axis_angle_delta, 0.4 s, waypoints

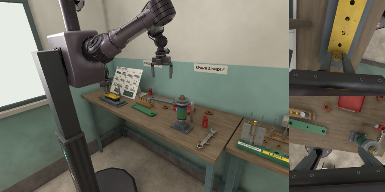R 436 -274 318, 0 0 -100, 26 -97 0, 110. L 395 384 83, 0 0 -100, -99 -17 0, 27. Base. Camera -293 -857 561, 64 67 -37, 70 -71 -8

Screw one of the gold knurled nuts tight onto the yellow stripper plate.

right position: 0.0 0.0 0.0; rotation: -0.35 0.91 -0.23 0.3
left position: 0.0 0.0 -0.1; rotation: 0.00 0.00 -1.00 11.1; gripper: 4.2
base: 0.0 0.0 0.0
